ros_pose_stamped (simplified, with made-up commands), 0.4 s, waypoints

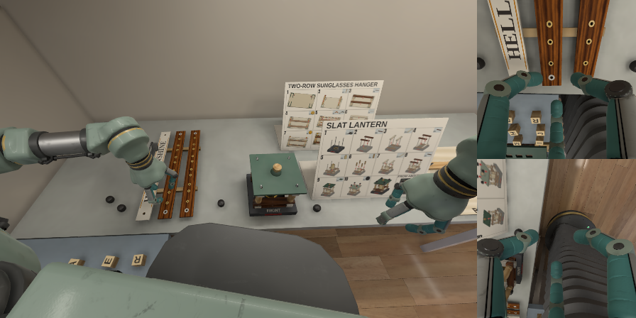R 319 -351 1000, -1 0 -100, -99 13 1, 53, tips 0 -35 147, 30 17 147, -30 17 147. L 346 301 917, 0 0 -100, 67 -74 0, 44, tips 0 30 147, 26 -15 147, -26 -15 146. Base. Head 8 50. Camera 100 11 1426, 63 9 -77, 14 -99 0
right_pose: {position: {x: 0.3185, y: -0.3510, z: 0.9996}, orientation: {x: 0.661, y: -0.750, z: -0.002, w: 0.003}}
right_gripper: {position: 0.0534}
right_thumb: {thumb_x: 0.0000, thumb_y: -0.0352, thumb_z: 0.1465}
right_index: {index_x: 0.0297, index_y: 0.0173, index_z: 0.1465}
right_middle: {middle_x: -0.0297, middle_y: 0.0174, middle_z: 0.1467}
left_pose: {position: {x: 0.3465, y: 0.3013, z: 0.9167}, orientation: {x: 0.933, y: 0.360, z: -0.003, w: 0.001}}
left_gripper: {position: 0.0436}
left_thumb: {thumb_x: 0.0000, thumb_y: 0.0299, thumb_z: 0.1466}
left_index: {index_x: 0.0260, index_y: -0.0146, index_z: 0.1469}
left_middle: {middle_x: -0.0257, middle_y: -0.0147, middle_z: 0.1463}
base: {forward: 0.0000, left: 0.0000, turn_left: 0.000}
head: {pan: 0.142, tilt: 0.880}

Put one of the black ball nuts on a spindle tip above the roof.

right_pose: {position: {x: 0.3185, y: -0.3509, z: 0.9995}, orientation: {x: 0.661, y: -0.750, z: -0.001, w: 0.003}}
right_thumb: {thumb_x: 0.0000, thumb_y: -0.0355, thumb_z: 0.1462}
right_index: {index_x: 0.0297, index_y: 0.0176, index_z: 0.1466}
right_middle: {middle_x: -0.0300, middle_y: 0.0177, middle_z: 0.1468}
left_pose: {position: {x: 0.3151, y: 0.4231, z: 0.8768}, orientation: {x: 0.803, y: 0.596, z: -0.003, w: 0.000}}
left_gripper: {position: 0.0440}
left_thumb: {thumb_x: 0.0000, thumb_y: 0.0301, thumb_z: 0.1470}
left_index: {index_x: 0.0266, index_y: -0.0148, index_z: 0.1469}
left_middle: {middle_x: -0.0254, middle_y: -0.0149, middle_z: 0.1463}
base: {forward: 0.0000, left: -0.0001, turn_left: 0.000}
